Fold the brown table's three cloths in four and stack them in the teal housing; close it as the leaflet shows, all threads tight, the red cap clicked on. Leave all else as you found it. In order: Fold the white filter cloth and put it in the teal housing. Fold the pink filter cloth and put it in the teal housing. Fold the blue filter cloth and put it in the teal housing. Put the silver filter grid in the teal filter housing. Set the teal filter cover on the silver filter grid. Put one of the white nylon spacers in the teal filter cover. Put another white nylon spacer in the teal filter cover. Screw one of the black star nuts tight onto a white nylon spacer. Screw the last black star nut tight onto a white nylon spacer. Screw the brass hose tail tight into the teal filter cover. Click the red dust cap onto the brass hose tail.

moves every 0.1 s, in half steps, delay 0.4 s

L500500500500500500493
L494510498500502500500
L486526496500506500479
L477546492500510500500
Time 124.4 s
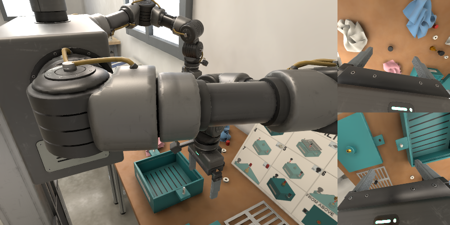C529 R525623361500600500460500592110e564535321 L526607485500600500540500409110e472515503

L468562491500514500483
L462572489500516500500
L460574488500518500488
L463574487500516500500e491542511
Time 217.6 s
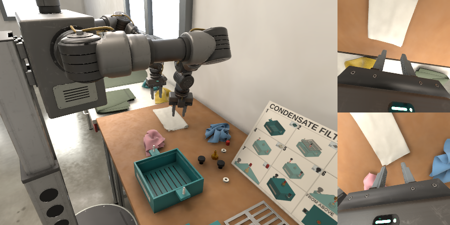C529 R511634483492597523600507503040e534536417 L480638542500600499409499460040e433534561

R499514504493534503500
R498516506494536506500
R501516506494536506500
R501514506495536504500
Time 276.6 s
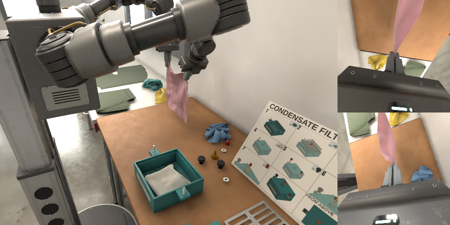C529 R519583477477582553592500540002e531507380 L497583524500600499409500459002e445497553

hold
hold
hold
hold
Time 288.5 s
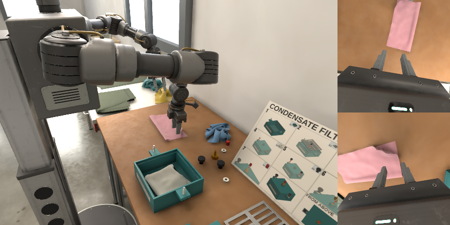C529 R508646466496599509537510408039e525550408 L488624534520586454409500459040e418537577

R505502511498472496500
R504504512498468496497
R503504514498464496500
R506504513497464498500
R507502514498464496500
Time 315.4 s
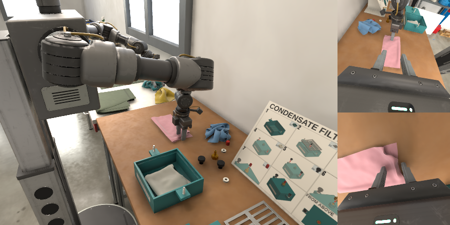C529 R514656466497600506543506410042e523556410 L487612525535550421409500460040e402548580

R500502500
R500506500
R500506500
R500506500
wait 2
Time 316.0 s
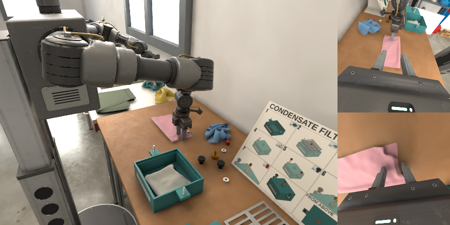C529 R514656466498600506543506410042e523556410 L487611525535550421409500460040e402548580

hold
R500506500502500501496
R499506502
R497506505503500502496
R497504508
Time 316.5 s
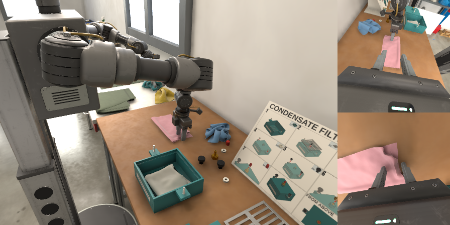C529 R514657466498600505543506410042e523556411 L487611525535550421409500460040e402548580

R495504511505500503495
R494504513
R494504508506500502495
hold
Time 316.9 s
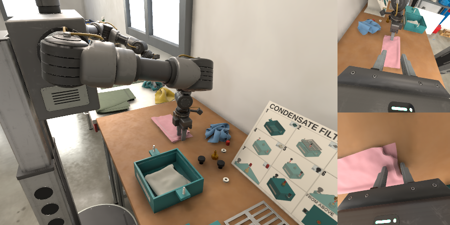C529 R515657466498600505543506410036e523556410 L487611524535550421408500460040e402548580

R496504507505500503496
R494504508505500503500
R493504510507500504495
R495504511508500503500
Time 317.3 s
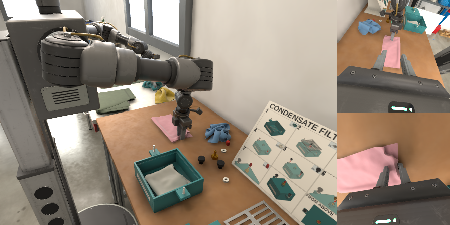C529 R514657467497600507542507410027e523557410 L487611524535550421409500460040e402548580

R496504509506500502497
R495504511
R494504508503498502500
hold
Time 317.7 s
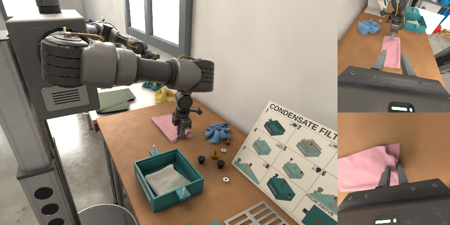C529 R514657468496600509542510410020e523557409 L487611524535550421409500460040e402548580

hold
R496504507502500501491
R496506507502500501491
hold
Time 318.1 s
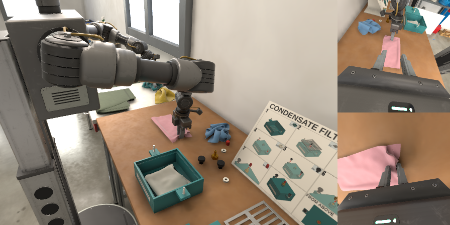C529 R513656468495599511543512410017e523557408 L487611524535550421409500460040e402548580

R499504502502500501495
hold
hold
hold
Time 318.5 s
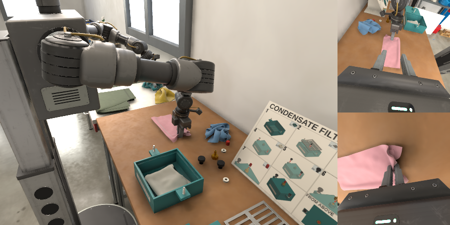C529 R513657469495599511543512410008e523557409 L487611525535550421409500460040e402548580

hold
R500506500
hold
hold
R500498500
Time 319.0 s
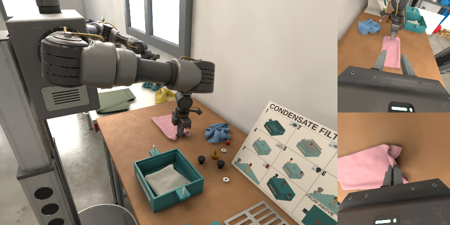C529 R513657469495599512543513411003e523558408 L487611525535550421409500460040e402548580

R500488500
R499476504498502499500
R500466507497502498500
R497462508494500498500
R497462508494500498500
R497462508492500497500
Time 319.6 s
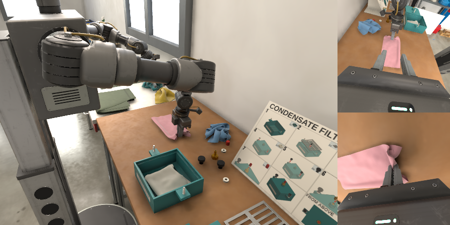C529 R513655469494599512543513411003e524557408 L487612525535550421409500460040e402548580

R497466508493500496500
R497472508495500497500
R498482503
R501490503497500501500
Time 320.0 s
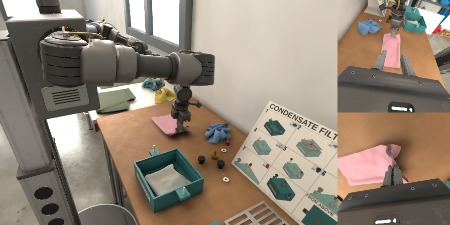C529 R512648471496600508542509410003e524552411 L487611525535550421409500460040e402548580

hold
hold
hold
hold
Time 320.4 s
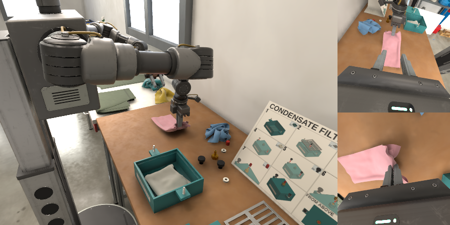C529 R512643472498600505542506410003e523548414 L487611525535550421409500460040e402548580

hold
R498484503
R494468508498500499500
R490448515497500498500
R488438518495500497500
R490430519e490434529
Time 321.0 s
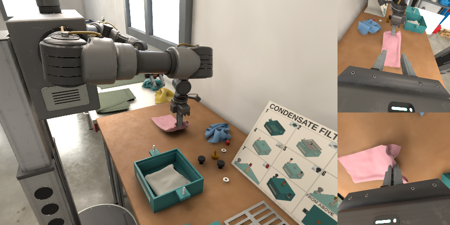C529 R512643472497600505542505410003e522548415 L487611525535550421409500460040e402548580

R490430519497500498500e486422529
R491426513497498498500e485414523
R492426509497498498500e487426516
R494426501496494499500e492438504
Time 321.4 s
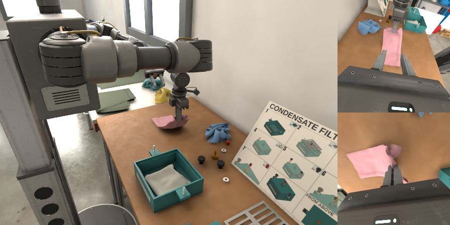C529 R511634475499600503542503410003e521542418 L487611525535550421409500460040e402548580

R497424498497492501500e495440497
R498428492500490500500e492426490
R501426488500490500500e494426484
R500428481500490500500e498432474
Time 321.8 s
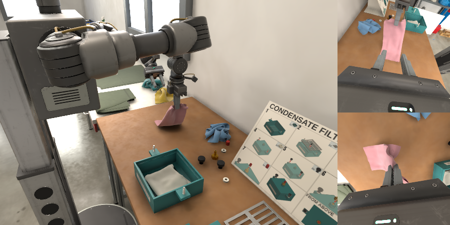C529 R509620478501600501543501410003e519526422 L487612525535550421409499460040e402548580

R502432475499490502500
R505442470499484502500
R507454468499478502500
R506462466499474502500
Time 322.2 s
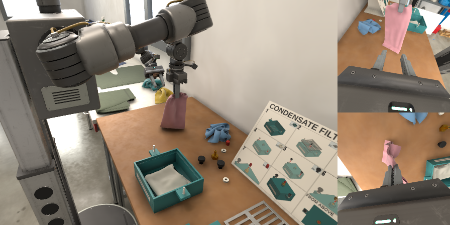C529 R508603477501600501550500413003e518510419 L487612525535550421408500460040e402548580

R507468464498472503500
R508470459498472503500
R509472458499472504500
R508472455501472503500
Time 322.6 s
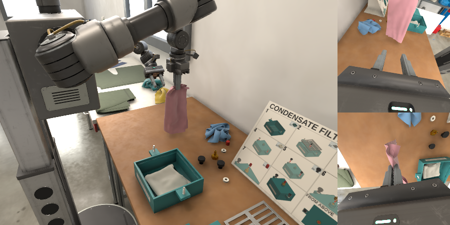C529 R509593471500600500558500418003e518503414 L487611525535550421409500460040e402548580

R508474455501472503500
R509476453499470502500
R509478453498470503500
R508482452498472503500
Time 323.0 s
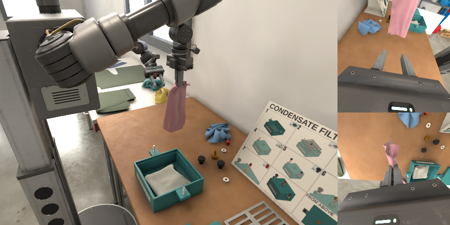C529 R510587464498600500572501431003e520498406 L487611525535550421409500460040e402548580

R508484452499472504500
R506488451501472503500
R505490453501472503500
R503492452501472503500
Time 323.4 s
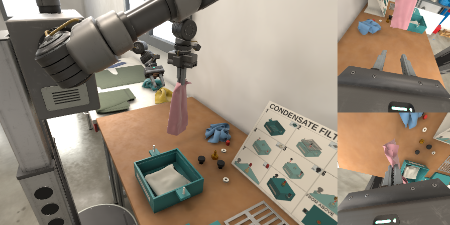C529 R512582455497600499585502447003e522493397 L487611525535550421409500460040e402548580

R503494452501470503500
R503498452501472503500e501488455
R503500452501472503500e501490455
R501500451501472503500
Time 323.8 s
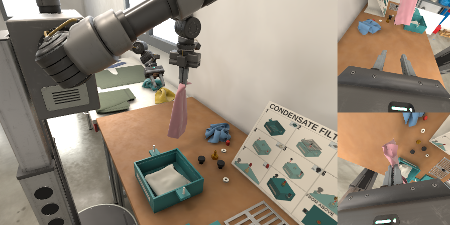C529 R514579445495600498593504464003e523491388 L487611525535550421409500460040e402548580

R501500451501472503500
R501500451501472503500
R501500451501472503500
R500500452501470503500
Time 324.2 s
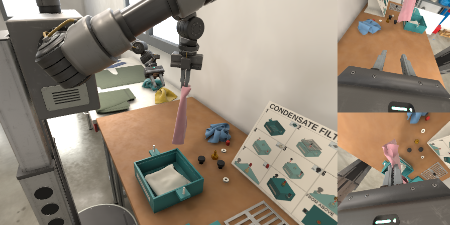C529 R514579434493600498599506486003e524489376 L487611525535550421409500460040e402548580

R499500454501470503500
R499502454501472503500
R498504453499472504500
R496506447499472504500
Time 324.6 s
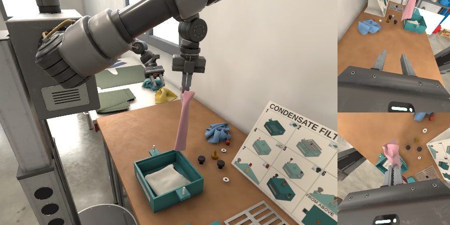C529 R515579426492600497600508503003e525489369 L487611525535550421409500460040e402548580

R493506445499472504500
R491508444501472503500
R489510447501472503500e493502457
R489510452499474504500
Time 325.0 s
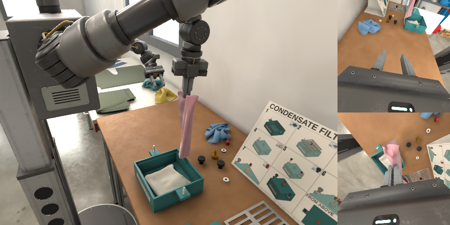C529 R514579417491600496597510523003e524490361 L487611525535550421409500460040e402548580

R490508457499476504500
R493506467499480502500
R495504475499486502500
hold
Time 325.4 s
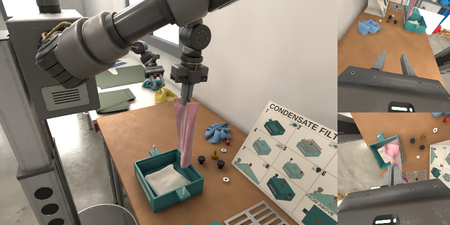C529 R513581406490599495590511541003e524491351 L487611525535550421409500460040e402548580

hold
R500500500500498500500
hold
hold
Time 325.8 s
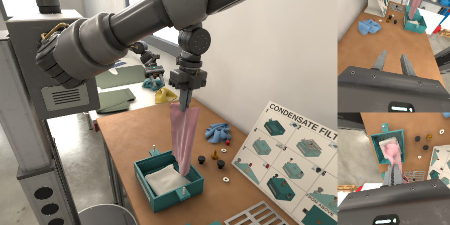C529 R511582399489599493584513553003e523492346 L487611525535550421409500460040e402548580

hold
hold
hold
hold
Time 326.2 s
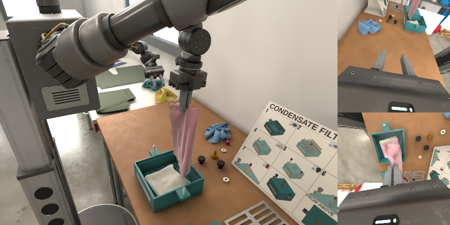C529 R511582398489599492583514554003e523492345 L487611525535550421409500460040e402548580

hold
hold
hold
hold
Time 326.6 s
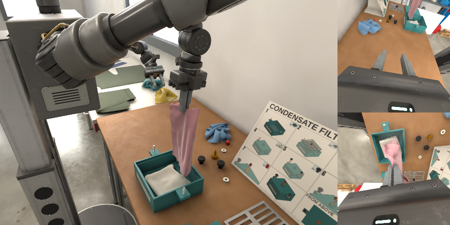C529 R511582398489599492583514554003e523492345 L487611525535550421409500460040e402548580

hold
hold
hold
hold
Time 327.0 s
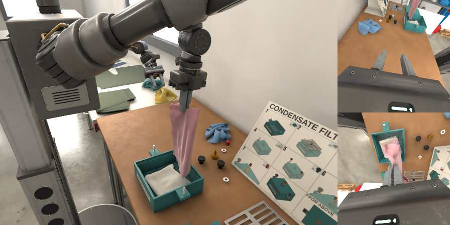C529 R511582398489599492583514554003e523492345 L487611525535550421409500460040e402548580

hold
hold
hold
hold
